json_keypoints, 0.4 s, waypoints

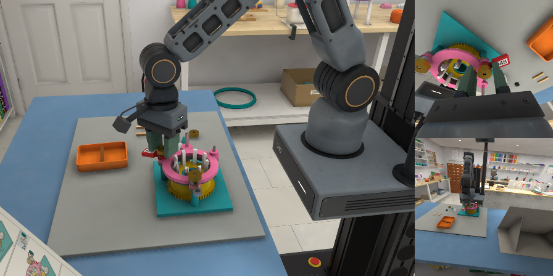R 495 67 110, -1 -1 -100, 74 -68 0, 33. Base. Camera 529 799 573, -15 -84 -52, -99 16 3
{"arm": {"points": [495.7, 67.6, 230.4, 475.3, 84.6, 110.4, 514.5, 48.5, 110.4]}, "base": [0.0, 0.0, 0.000]}

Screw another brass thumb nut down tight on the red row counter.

{"arm": {"points": [495.9, 67.1, 230.2, 469.1, 60.0, 110.5, 520.7, 73.2, 109.9]}}
